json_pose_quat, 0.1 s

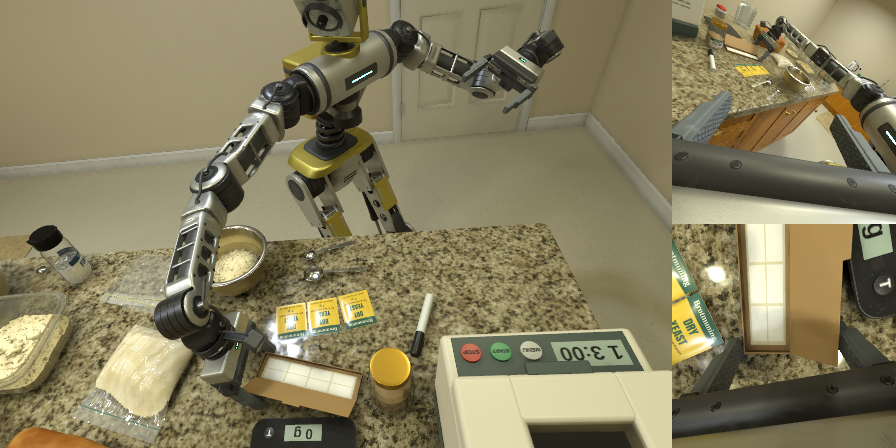R 447 -635 18, 26 23 -94, 67 -74 0, 95. L 416 89 241, -11 -98 -15, -94 6 34, 110. Camera 826 -698 686, -58 43 -69, 68 72 -12
{"right": {"position": [0.447, -0.635, 0.018], "rotation": [0.062, -0.919, -0.354, -0.163], "gripper": 0.095}, "left": {"position": [0.416, 0.089, 0.241], "rotation": [0.555, 0.594, -0.471, 0.343], "gripper": 0.110}}

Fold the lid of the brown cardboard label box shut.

{"right": {"position": [0.448, -0.635, 0.014], "rotation": [0.063, -0.918, -0.355, -0.164]}, "left": {"position": [0.417, 0.089, 0.240]}}
